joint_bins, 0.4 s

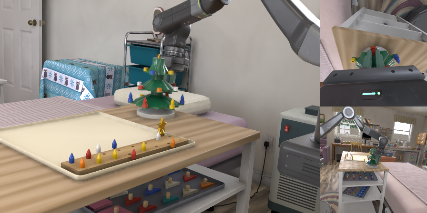R joints -1 61 50 14 74 -116, 706 2 872, -10 23 -97, -92 -38 0, 10. Torso joints 447. Base. Camera -381 1074 1158, 70 -67 -22, -68 -73 6

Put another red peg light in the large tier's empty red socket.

128 128 128 128 128 128 58 128 128 128 128
